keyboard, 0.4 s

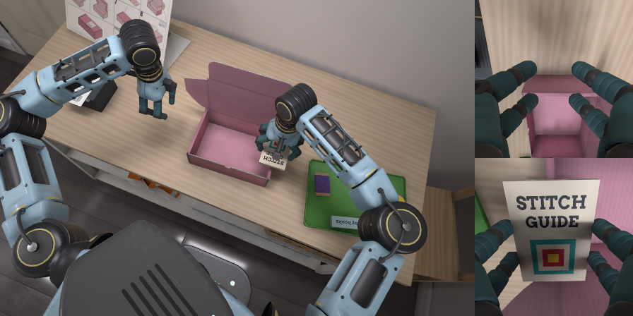R 154 741 341, 0 100 0, -95 0 31, 70, tips 18 -44 131, 19 42 131, -19 42 131, -19 -44 131. L -163 673 421, 0 100 0, 30 0 95, 31, tips 18 24 131, 19 -24 131, -19 -24 131, -19 24 131. Base. Camera 862, 5 92 38, 100 -6 0

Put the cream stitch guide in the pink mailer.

R> a80 f11 w28 x15
